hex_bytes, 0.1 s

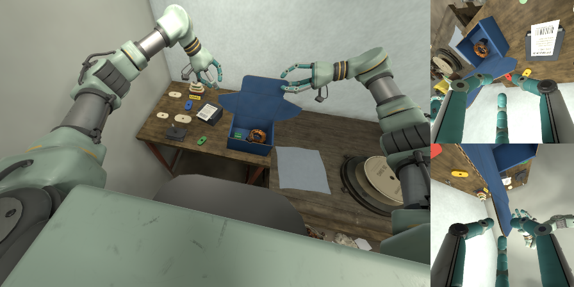R 280 358 513, -84 46 29, -54 -67 -51, 34, tips 0 -25 146, 22 13 147, -22 13 147. L -1 390 551, 48 88 0, -85 46 26, 38, tips 0 28 147, 24 -14 146, -23 -14 147. Base. Camera 690, 0 85 53, 100 0 0

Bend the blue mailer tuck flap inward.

800800800800800800C1B8008008008008008008008008007C384D820820850942BAB800800800800800800800800800800800800
